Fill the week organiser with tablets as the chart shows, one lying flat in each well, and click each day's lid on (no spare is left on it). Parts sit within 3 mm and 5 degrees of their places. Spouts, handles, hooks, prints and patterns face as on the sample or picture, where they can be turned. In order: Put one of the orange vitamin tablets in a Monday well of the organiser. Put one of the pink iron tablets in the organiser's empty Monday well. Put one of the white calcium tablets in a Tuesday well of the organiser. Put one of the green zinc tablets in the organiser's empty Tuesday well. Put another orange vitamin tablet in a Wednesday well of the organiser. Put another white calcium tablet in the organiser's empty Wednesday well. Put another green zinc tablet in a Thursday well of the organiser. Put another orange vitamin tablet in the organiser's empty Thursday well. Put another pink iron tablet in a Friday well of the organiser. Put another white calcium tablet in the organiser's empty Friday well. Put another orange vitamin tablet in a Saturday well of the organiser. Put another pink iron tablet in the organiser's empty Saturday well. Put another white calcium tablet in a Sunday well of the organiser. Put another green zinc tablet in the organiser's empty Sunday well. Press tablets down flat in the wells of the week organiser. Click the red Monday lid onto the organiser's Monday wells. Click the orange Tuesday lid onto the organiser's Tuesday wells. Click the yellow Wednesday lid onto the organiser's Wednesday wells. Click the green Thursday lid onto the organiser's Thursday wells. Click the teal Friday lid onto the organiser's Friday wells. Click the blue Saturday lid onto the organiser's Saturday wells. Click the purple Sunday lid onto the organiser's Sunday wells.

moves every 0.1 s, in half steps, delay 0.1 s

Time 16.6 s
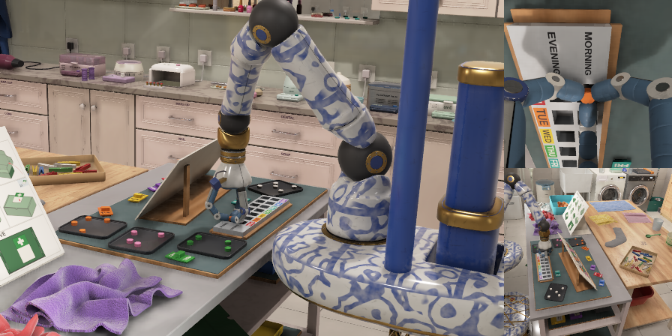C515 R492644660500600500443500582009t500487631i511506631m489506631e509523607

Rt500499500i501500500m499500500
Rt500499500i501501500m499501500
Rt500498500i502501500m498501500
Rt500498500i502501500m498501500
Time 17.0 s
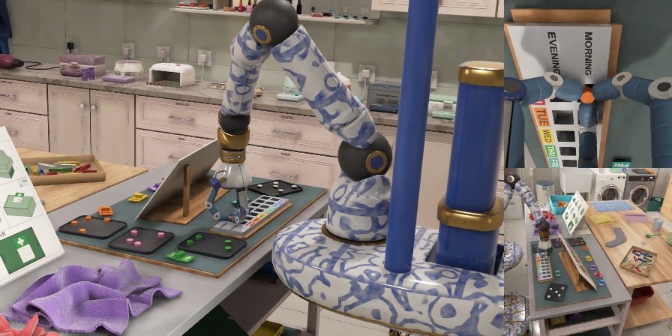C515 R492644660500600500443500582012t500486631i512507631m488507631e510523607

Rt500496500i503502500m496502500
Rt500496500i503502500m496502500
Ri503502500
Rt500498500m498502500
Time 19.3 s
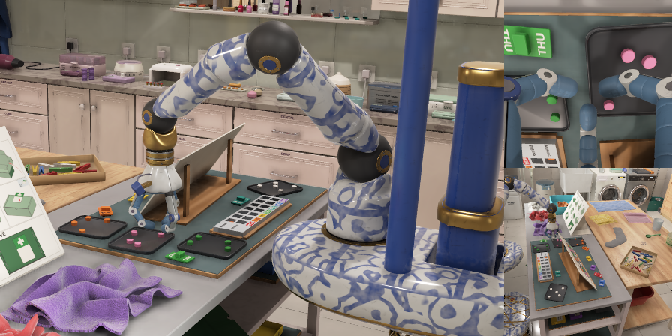C515 R451637623500600500443500582024t500480632i517510632m483510632e507533581

R457516500
R480518503
R494512503
hold
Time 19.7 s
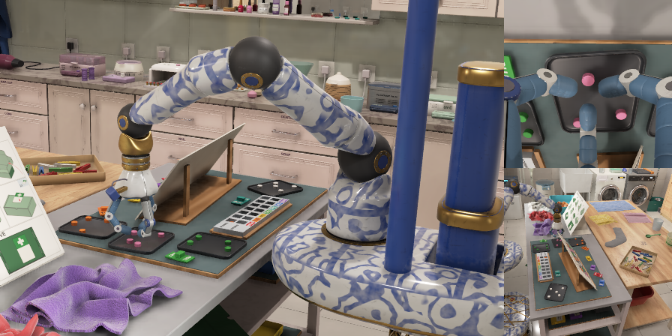C515 R440640622500600500443500582024t500480632i517510632m483510632e500540582

hold
R502500501
R504510502
R504520500
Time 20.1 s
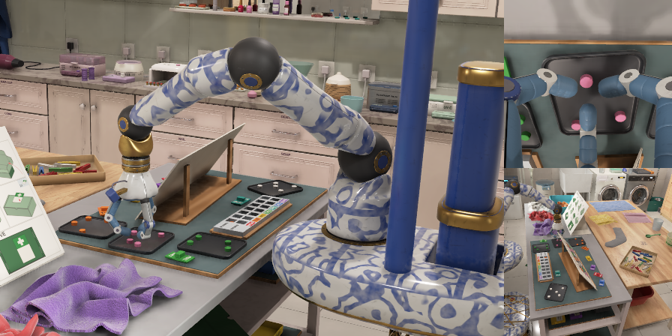C515 R440641622500600500443500582024t500480632i517510632m483510632e500540583

R504526502
R502526501e489516494
R500520500
R500514500
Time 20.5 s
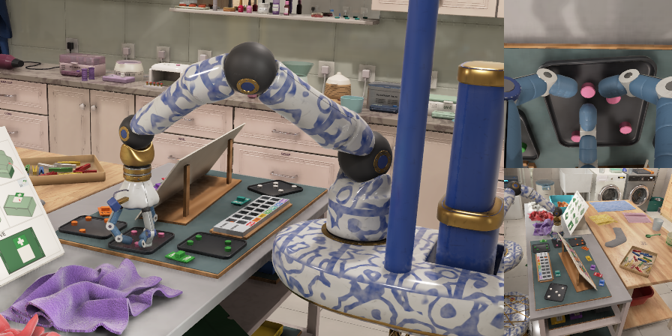C515 R441646622500600500443500582024t500480632i517510632m483510632e499542582

hold
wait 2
Rt500505501i496498501m504498501
Rt500505500
Rt500505500i496498500m504498500
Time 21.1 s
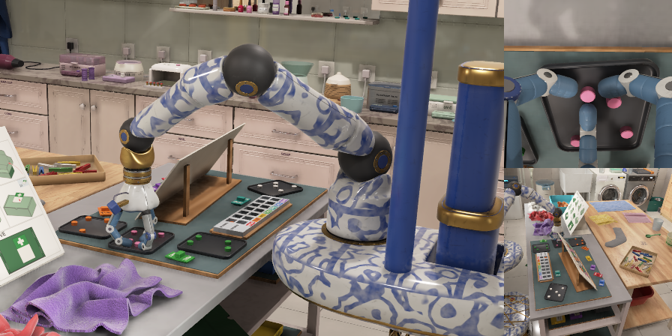C515 R441647622500600500443500582021t500481633i516509632m484510632e498543582

Rt500504500i496497500m504497500
Rt500504500i496498500m504497500
Rt500499500i500500501m500500501
Rt500501498i497498497m503498497
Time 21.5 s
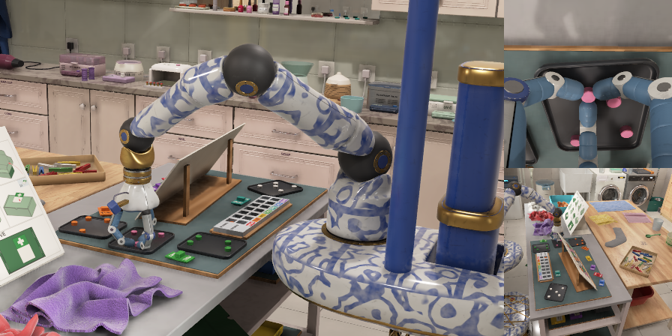C515 R441647622500600500443500582011t500487633i512507633m488507633e498543582

R500504500t500505496i493496494m507496494
Rt500508495i490494493m510494493
Rt500507496i491495494m509495494
R502492501
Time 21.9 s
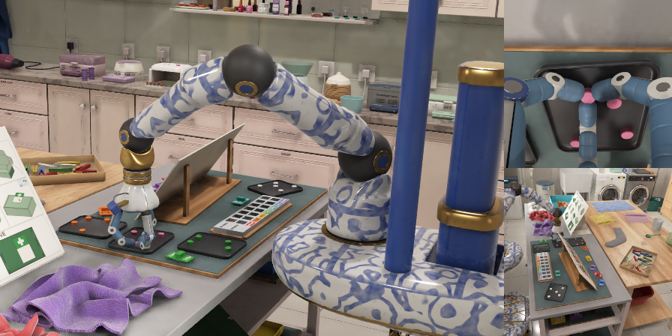C515 R441648622500600500443500582009t500488631i511506631m489506631e498543582

R502476501
R522464505
R555460511
R585466515
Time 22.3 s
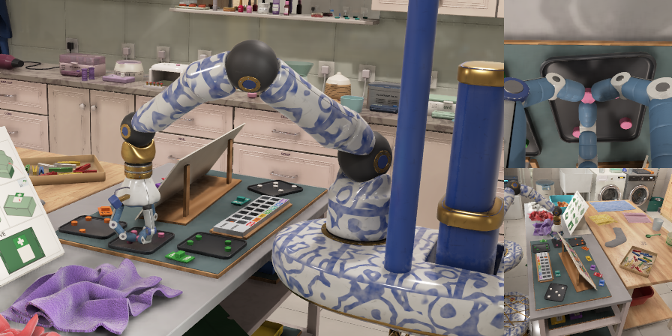C515 R443643623500600500443500582009t500488631i511506631m489506631e500540582

R599478517e555446502
R604486520e555450503
R607488524e554452512
R604492529
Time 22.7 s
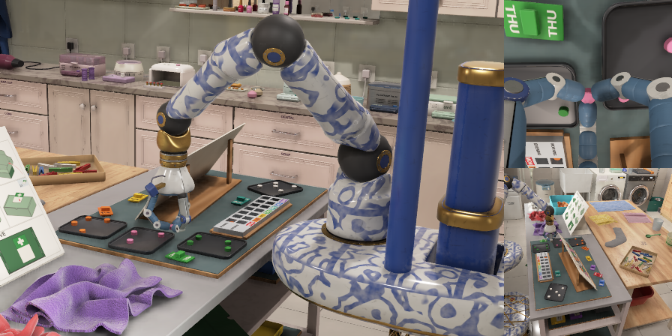C515 R462638627499600500443499582009t500488631i511506631m489506631e512528583

R601496536
R593498550
R581504569
R565510583e489492551
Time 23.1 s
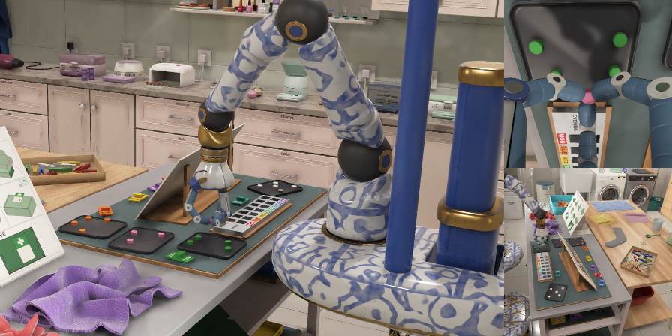C515 R483637635499600500443500582009t500488631i511506631m489506631e522518590

R553514586e475502552
R543518578e469508551
R532522564500500500500e466510548
R521526542
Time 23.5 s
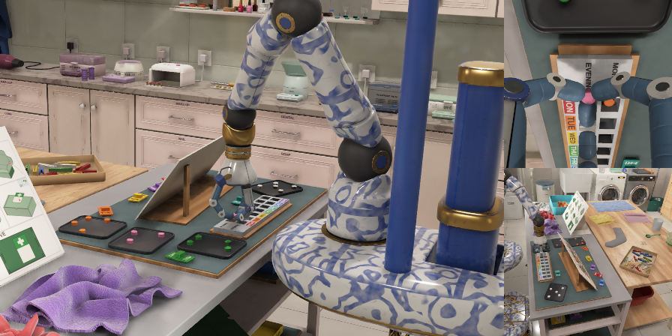C515 R496640652500600500443500582009t500488631i511506631m489506631e519517602

R508526520
R502518505
R500508500
hold
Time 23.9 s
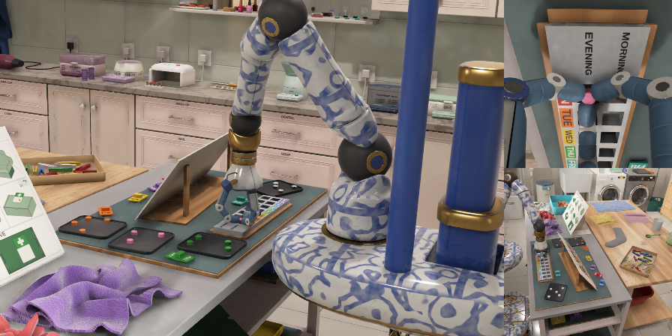C515 R498644657500600500443500582009t500488631i511506631m489506631e514519607

hold
R500500500
Rt500505497i490497494m509497495
hold
hold
R500500500
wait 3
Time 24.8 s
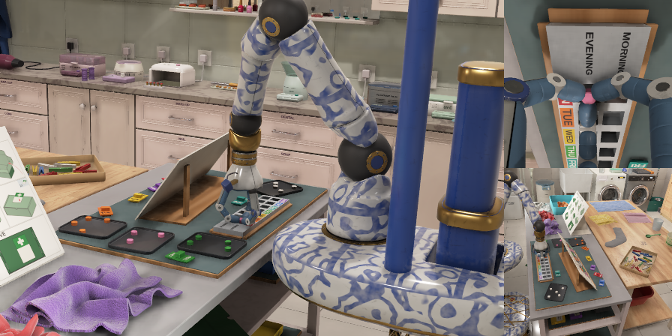C515 R499644657500600500443500582009t500488631i511506631m489506631e514519607

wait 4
Rt500504498i492497496m508497496
Rt500501499i497499498m503499498
Rt500499500i501500500m499500500
Rt500499500i501501500m499501500
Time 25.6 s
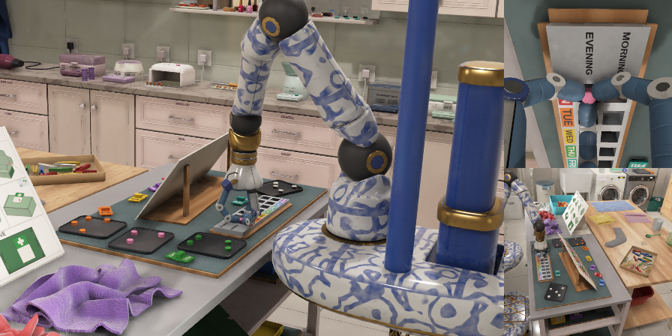C515 R499644657500600500443500582010t500488631i512506631m488506631e514519607

Rt500498500i501501500m499501500
Rt500498500i502501500m498501500
Rt500496500i504502500m496502500
Rt500496500i504503500m496503500
Rt500496499
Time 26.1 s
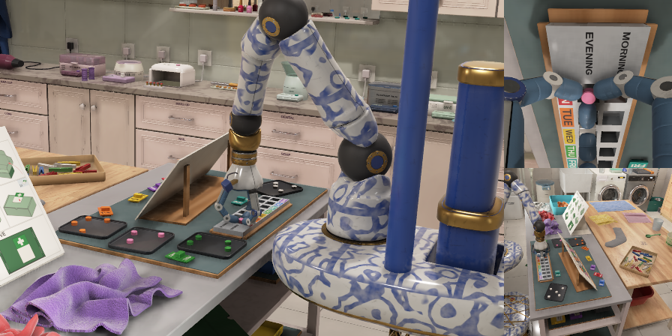C515 R499644657500600500443500582015t500485631i514507631m486507631e514519607

Rt500497500m497502501
Rt500499500
Rt500501501
Rt500502500
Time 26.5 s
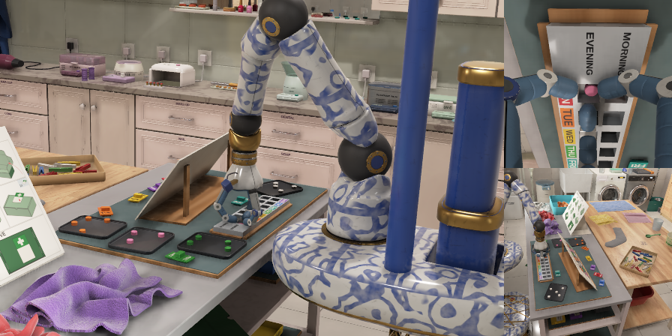C515 R499644657500600500443500582022t500481631i517509631m483510631e514519607

Rm499500501
R500498500m500500501
R501488503i499499500
R503476508
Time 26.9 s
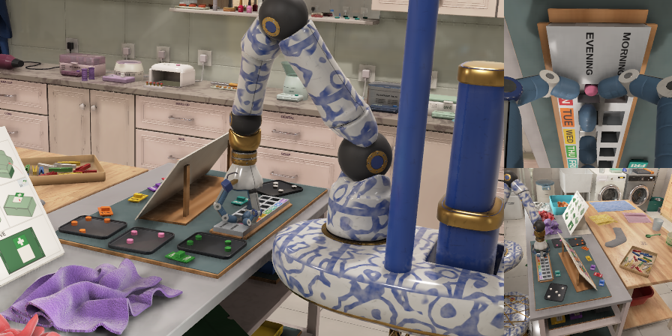C515 R498644657500600500443500582022t500483631i517510631m483510631e514519607

R509468534t500499501i500500501
R518468566t500498501
R524478589t500498501i501501501
R526490599m500500501e472516558
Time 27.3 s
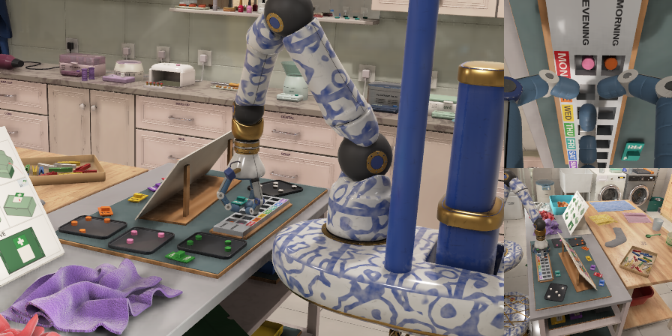C515 R500638665500600500443500582022t500482632i516509632m483510632e517518610

R526496601e469524565
R526498601e473526569
R528500602e478528572
R528500602502500501500e482530574
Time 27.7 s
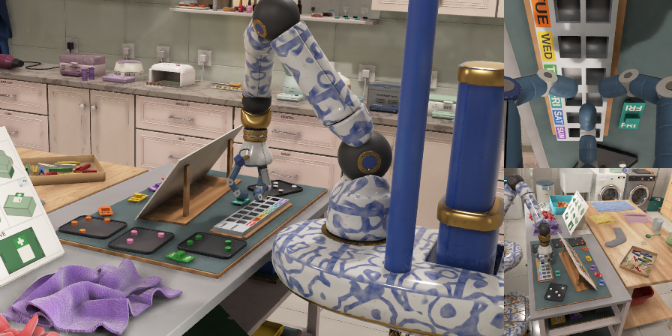C515 R506637686500600499443501582023t500481632i517510632m483510633e511522624

R528500602e486532574
R528500602e490534576
R528500602e496536577
R527500600e502538575
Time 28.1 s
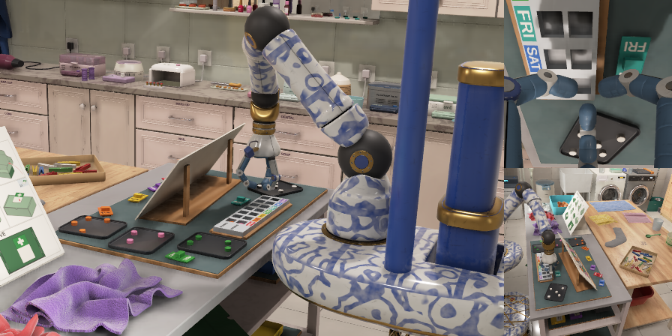C515 R512637708500600499443501582023t500481632i517510632m483510633e508529641

R526500601e508542576
R526500601e512544576
R528500598502502501500e517544572
R526500592e521546567
